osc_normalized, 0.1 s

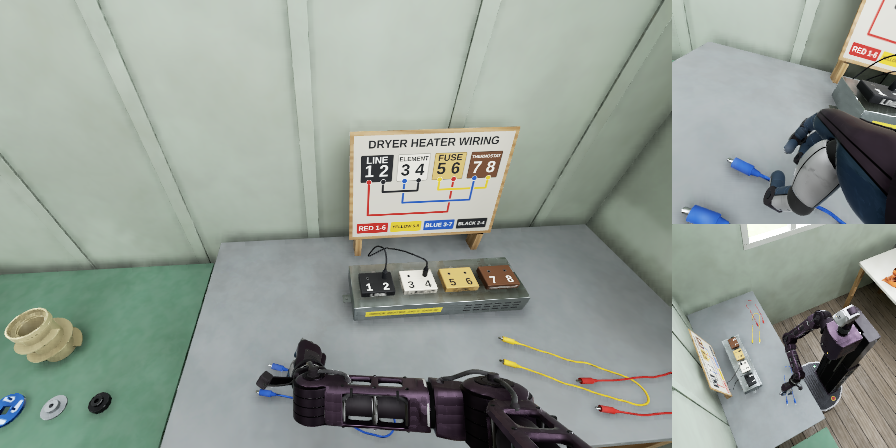R 420 74 864, 13 41 -91, 95 -30 0, 13, tips 14 22 91, 14 57 91, 5 37 62, -9 34 55, -18 33 50. Base. Head -3 42. Camera 134 -6 1537, 74 -4 -67, -5 -100 0

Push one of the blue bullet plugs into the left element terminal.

[0.012, 0.032, -0.029, 0.000, 0.000, 0.000, 0.68, 0.000, 0.000, 0.000, 0.000, 0.000, 0.000, 0.000, 0.000, 0.000, 0.000, 0.000, 0.000, 0.000, 0.000, 0.000, 0.000, 0.000, 0.000, 0.000, 0.000]
